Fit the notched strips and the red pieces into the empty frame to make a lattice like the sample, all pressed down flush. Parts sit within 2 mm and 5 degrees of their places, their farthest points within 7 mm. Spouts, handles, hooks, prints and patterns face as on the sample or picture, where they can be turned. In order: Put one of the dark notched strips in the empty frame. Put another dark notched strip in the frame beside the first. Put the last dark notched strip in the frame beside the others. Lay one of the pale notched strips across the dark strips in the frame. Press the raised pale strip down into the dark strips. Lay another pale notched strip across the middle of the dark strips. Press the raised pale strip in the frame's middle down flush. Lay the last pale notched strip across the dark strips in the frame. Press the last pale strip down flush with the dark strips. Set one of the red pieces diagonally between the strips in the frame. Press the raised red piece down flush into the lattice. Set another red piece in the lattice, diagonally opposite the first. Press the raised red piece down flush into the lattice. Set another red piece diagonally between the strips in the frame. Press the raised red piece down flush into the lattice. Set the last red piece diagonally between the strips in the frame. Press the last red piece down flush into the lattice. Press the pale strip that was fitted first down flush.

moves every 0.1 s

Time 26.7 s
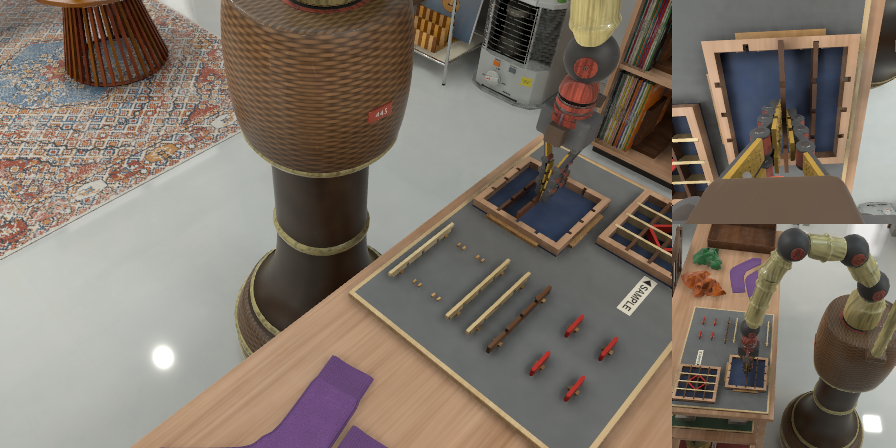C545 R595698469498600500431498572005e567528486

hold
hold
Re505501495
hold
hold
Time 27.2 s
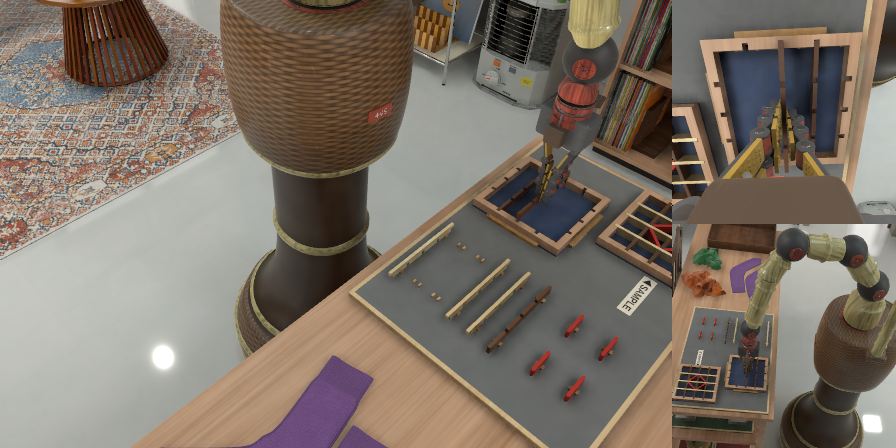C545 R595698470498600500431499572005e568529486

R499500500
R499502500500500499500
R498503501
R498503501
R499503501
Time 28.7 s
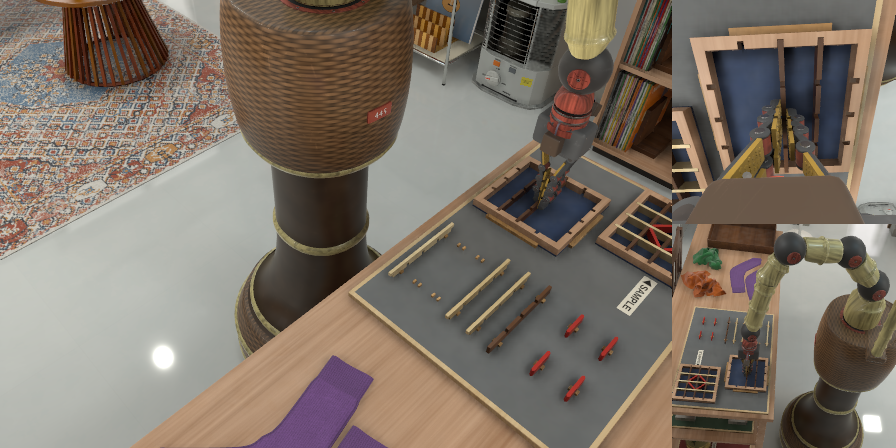C545 R595703470499600500431499572005e569533485

R497505501
R497505501
hold
R497505501
hold
hold
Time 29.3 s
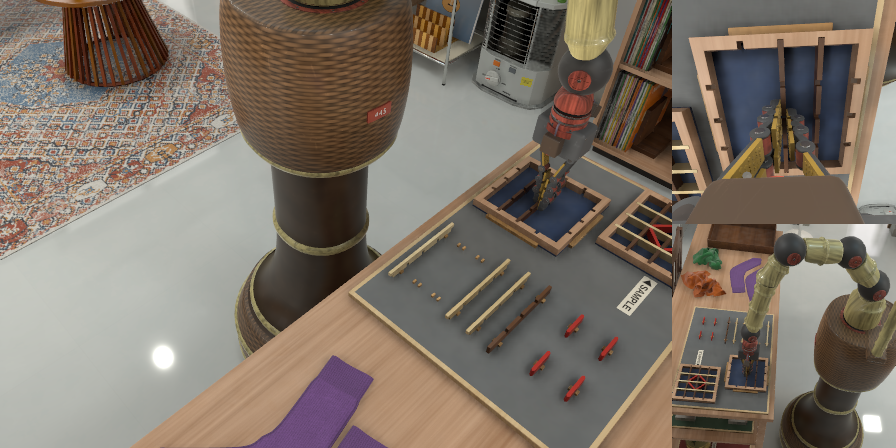C545 R595703470499600500431500572005e570533485

R498502501
R499499500500500499510
R499499500500500499508
hold
hold
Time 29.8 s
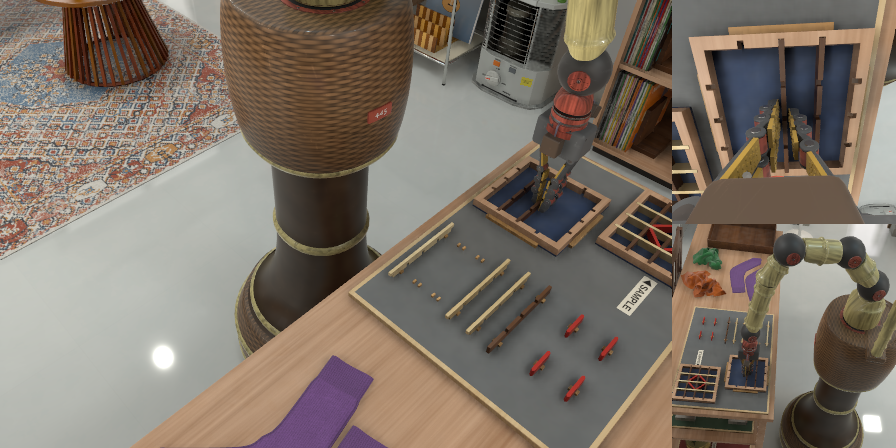C545 R595704469499600500431500572014e570533485

hold
hold
R498496500
R499489500
R498482498500500500508
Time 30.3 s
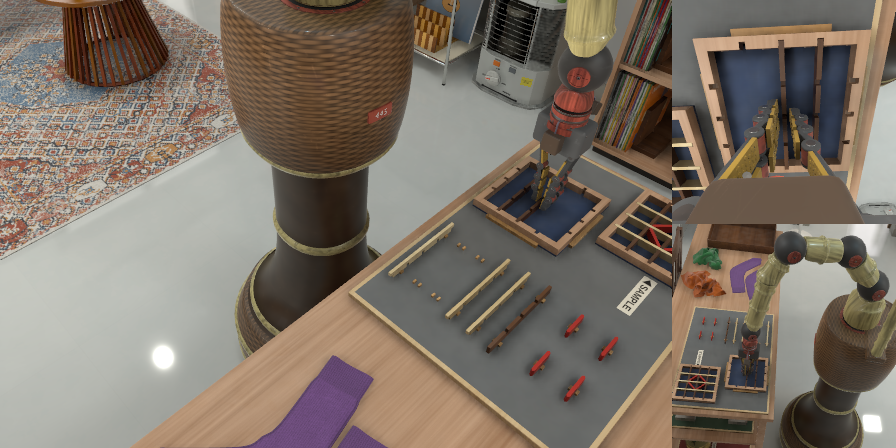C545 R596701469500600500431500572014e569532485

R493478484
R486478468
R483485455
R481494449
R481499447
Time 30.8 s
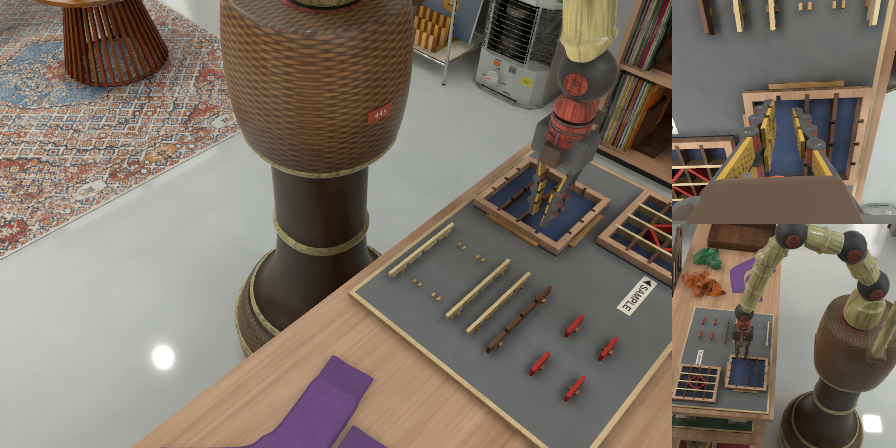C545 R588694449500600501431500572022e559526475

R481499448
R480498449499499501500
R480498449
R480498448
R480499448
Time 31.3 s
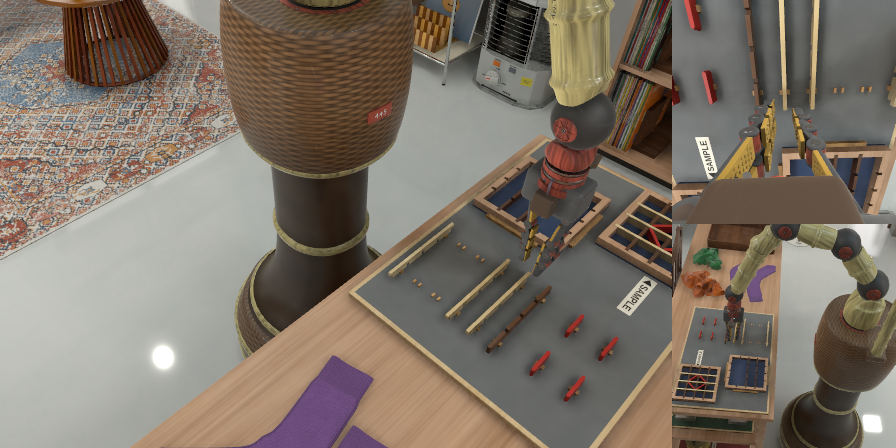C545 R578694420500600501430499572022e548530460

R481500449
R483502454500500501500
R487506467
R493508481
R497505494
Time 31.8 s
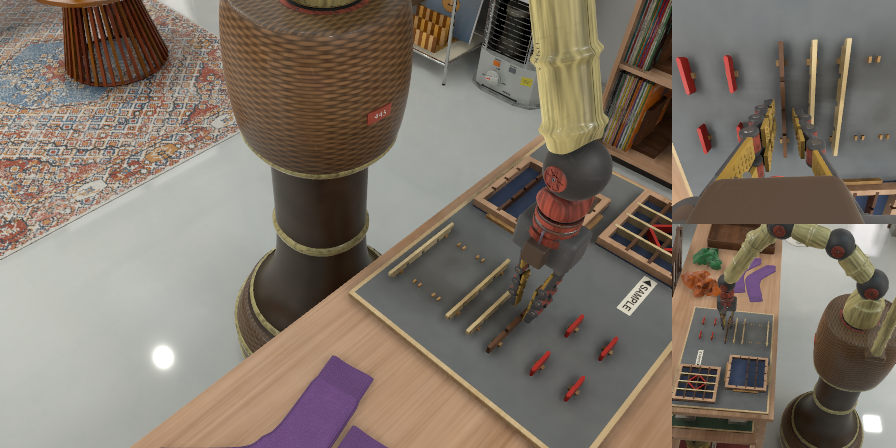C545 R571697402499600502430498572022e542538449

R499500500
hold
R499498501499500500500
hold
R500500501
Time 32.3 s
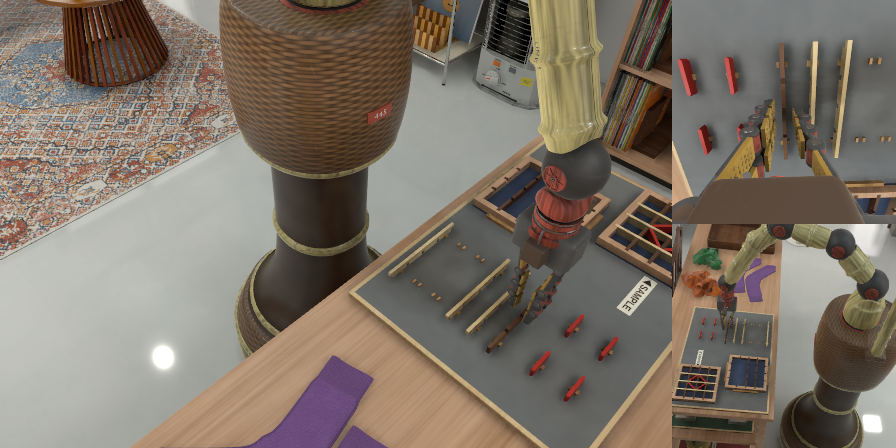C545 R571697402499600500430499572022e542538449

R500506501
R499512500500501500494
R499515500
R499512500
R499506501
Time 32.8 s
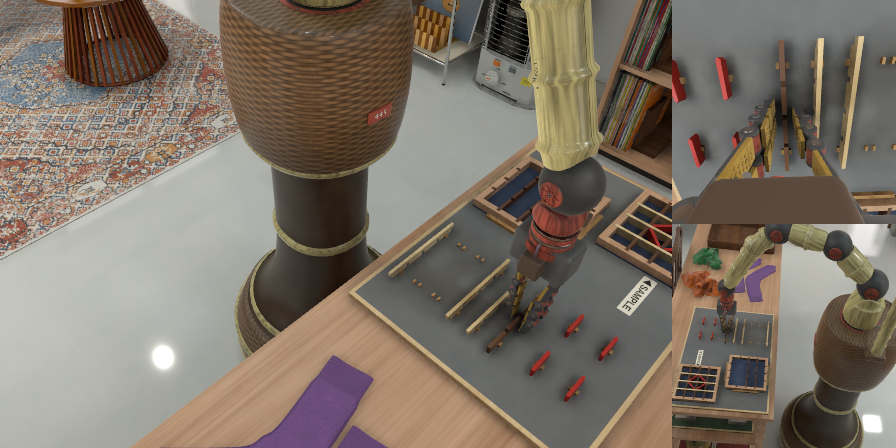C545 R571704402498600501431498572021e543543447

hold
hold
R499498501500500500484
hold
hold
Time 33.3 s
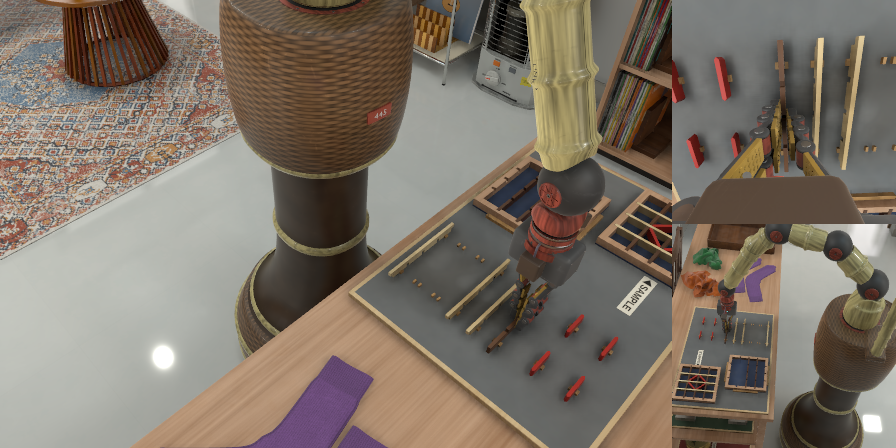C545 R571704402498600501431499572006e543544447

hold
hold
hold
hold
hold
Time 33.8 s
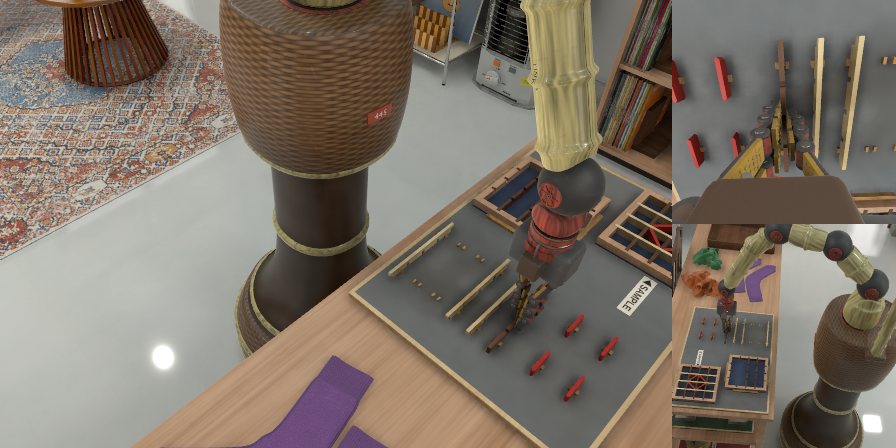C545 R571704402498600501431499572005e543544447

hold
hold
R499490501
R501482504
R507475515
R513476529
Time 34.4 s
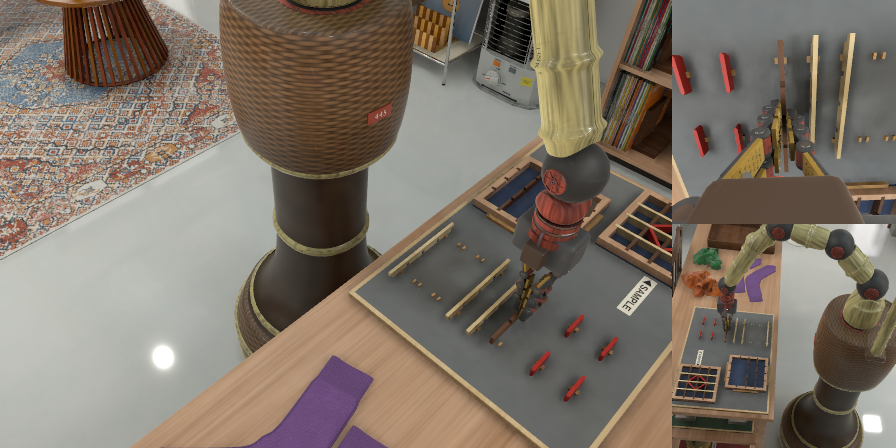C545 R572698404499600500431499572005e543538450

R519483540
R523493546
R525498548
R524499548501500499500
R523499548
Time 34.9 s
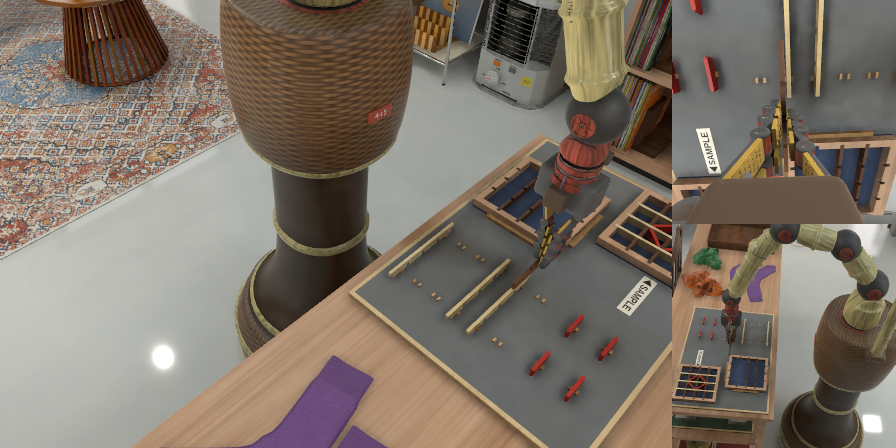C545 R585694428498600500431499572005e553531464

R523499548
R523498547
R523499547
R522501546
R520504542
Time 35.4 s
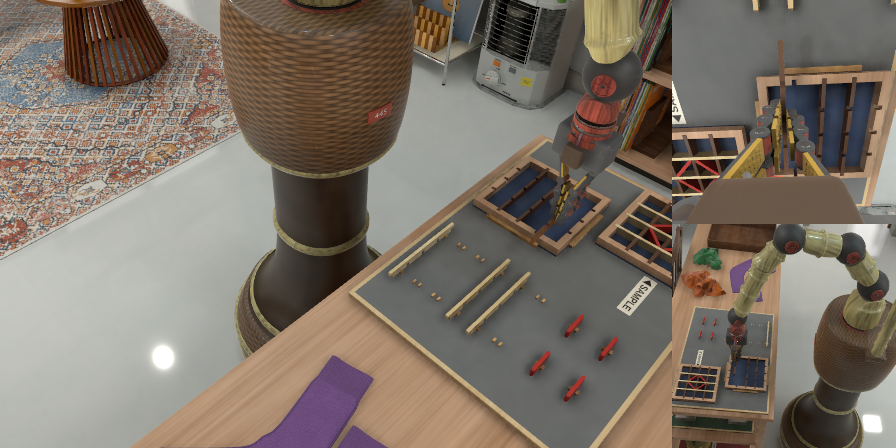C545 R598695454498600500431499572005e564529479

R514507529
R507509515
R501506505
hold
hold
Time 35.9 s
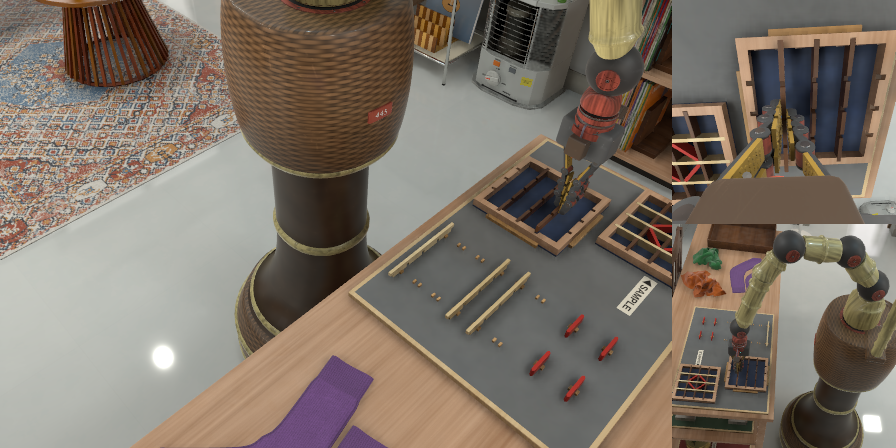C545 R603698462499600501431499572005e568532483

hold
R499499501
R500500501500499499500
R499502500
R498503500
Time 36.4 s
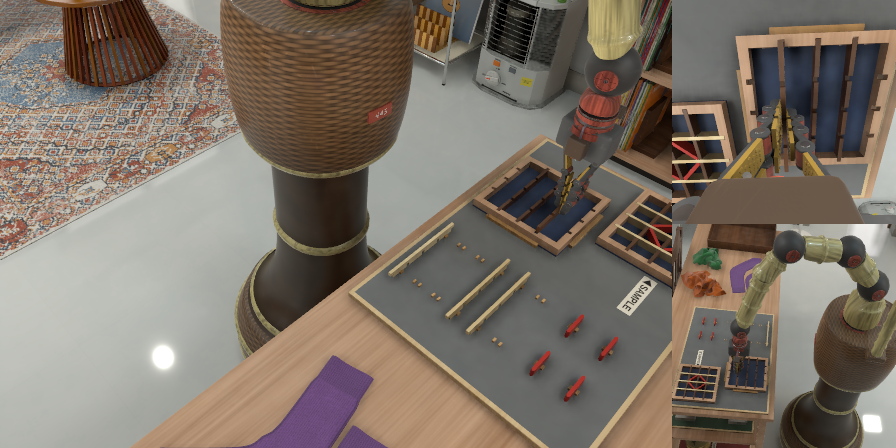C545 R603699462500600500430499572005e568532483

R498503500
R498503501
R498503501500500500500
hold
hold
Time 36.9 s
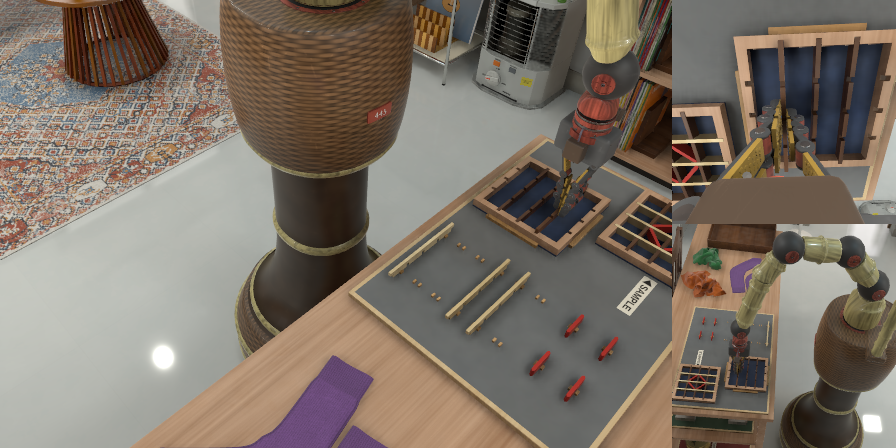C545 R603700462500600501431499572005e569533483

R498504501
R498506501
R498508501
R498508501
R497507501
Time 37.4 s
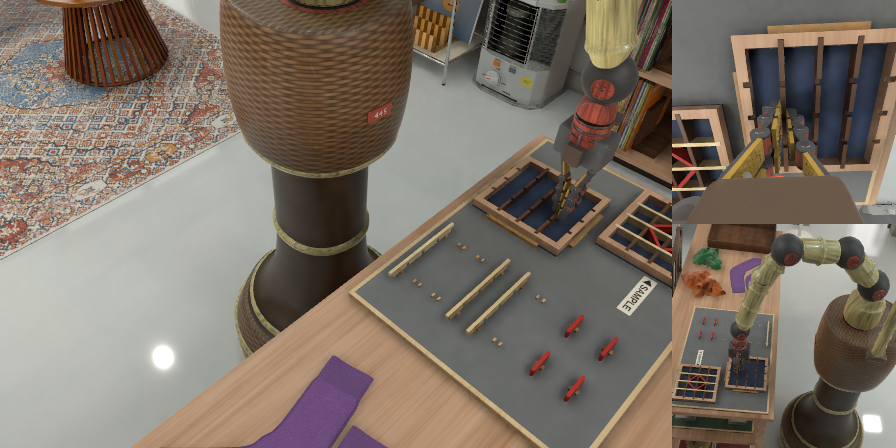C545 R603703462500600501431499572005e570535482

R497506501
R497505502
R497505502
hold
hold
R498502501
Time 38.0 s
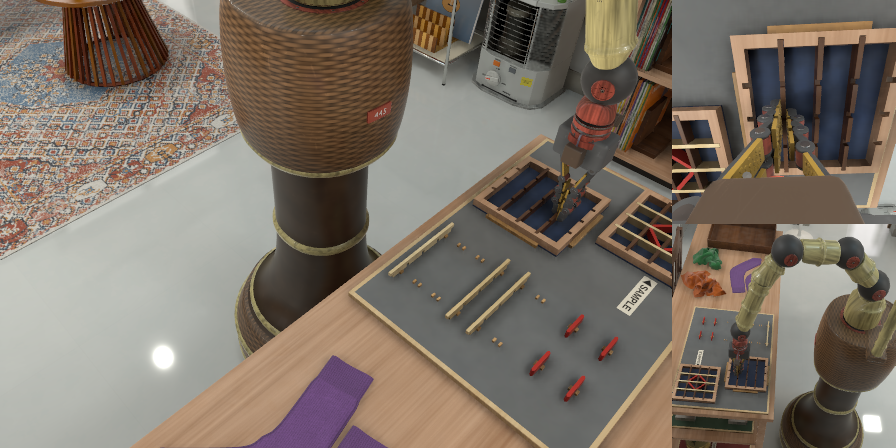C545 R603703462499600500431500572005e570536482

R499499501501500500510
R499498500500500500508
R499498501500500499500
hold
hold
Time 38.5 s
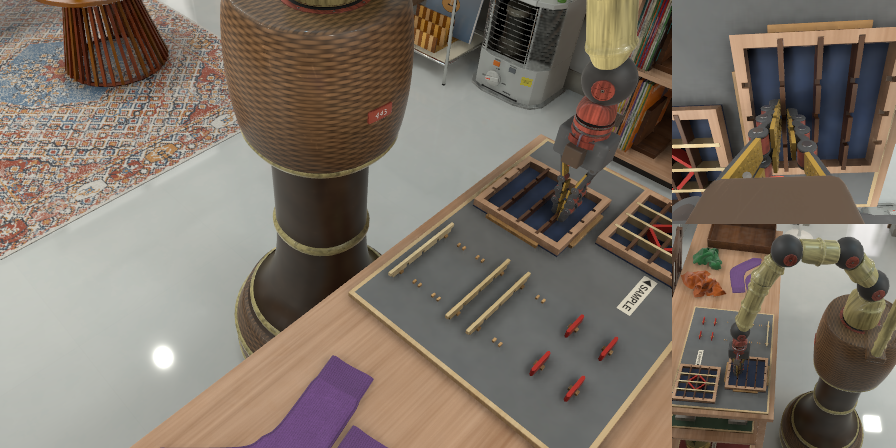C545 R603703462499600500431500572011e570536482

R498498500
R498497500
R498490500
R496482499500500500508
R482478495
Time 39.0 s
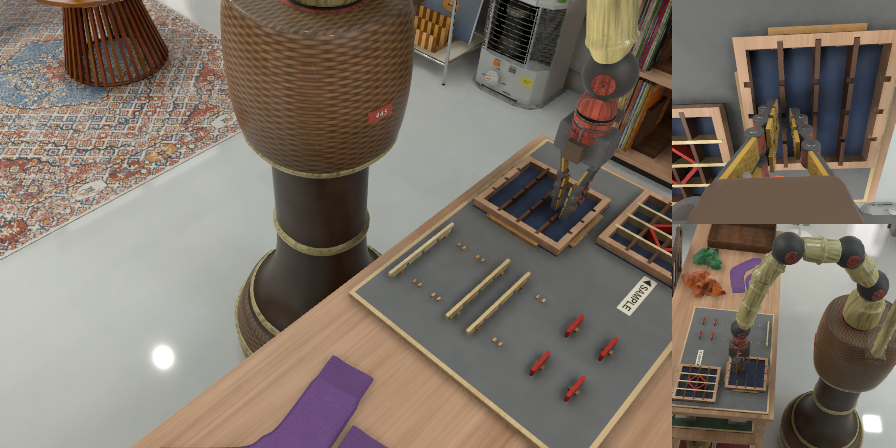C545 R602700462500600500431500572014e568532483

R466479489
R454486485
R449494482
R446499483
R446499483500500501500
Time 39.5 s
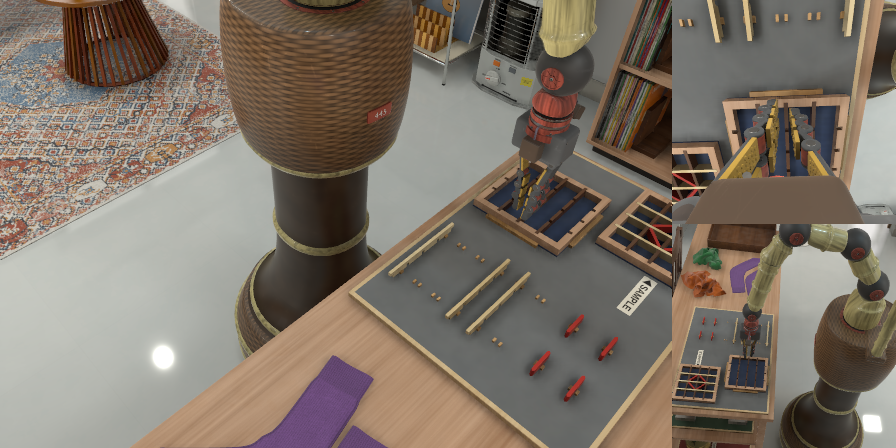C545 R579694454500600500431500572014e554524475

R447499483
R446499483
R446498482
R446499483
R448501483
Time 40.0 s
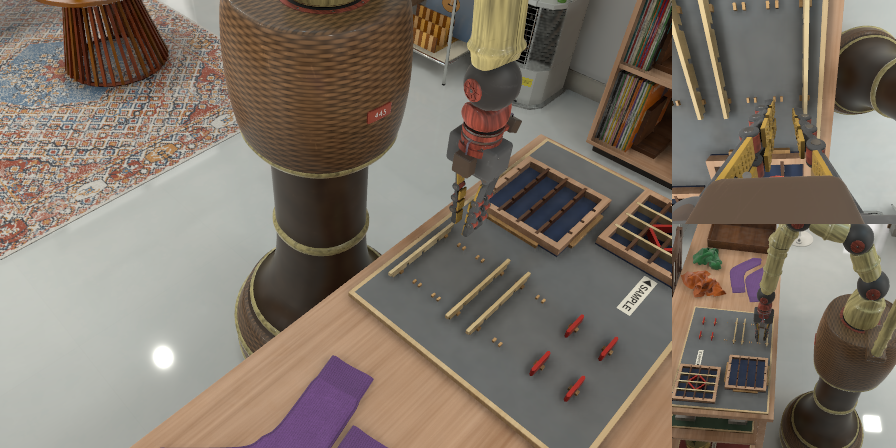C545 R550694445500600501431500572022e537522463

R453503484
R466506489
R480509494
R492506497
R498501500500500501500
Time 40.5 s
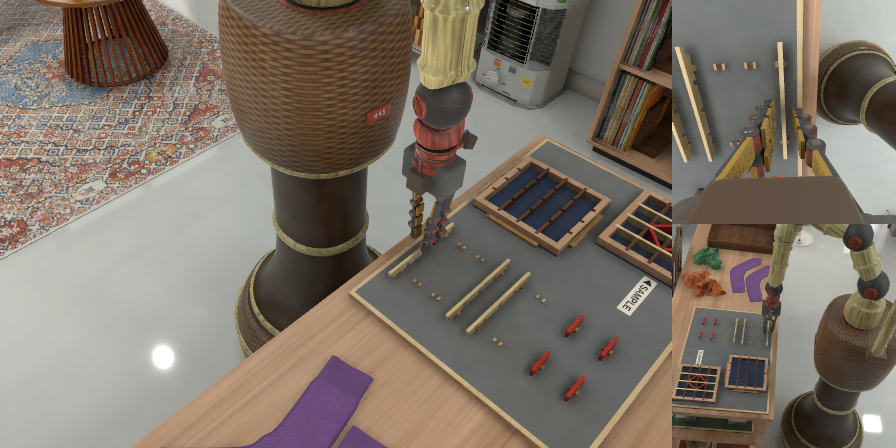C545 R534697440500600501431499572022e526525456

hold
hold
R500505500
R500511499499500500494
R500513499
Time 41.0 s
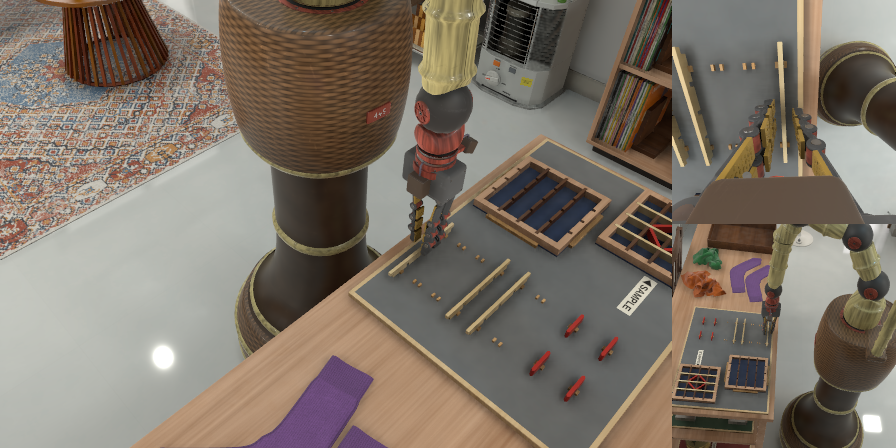C545 R534700440499600500431499572022e527527455

R500510500
R499505501500500500500
Re506503490
hold
R499499501500500500484
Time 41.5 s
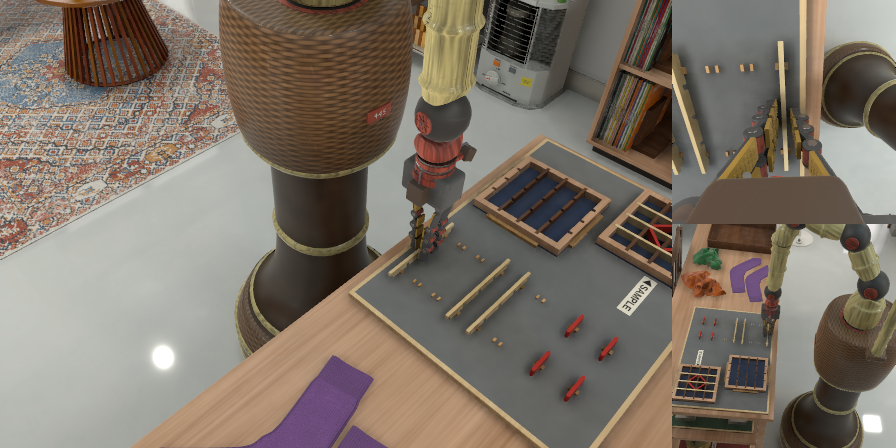C545 R534703439499600500431499572016e528530453

hold
hold
hold
hold
hold
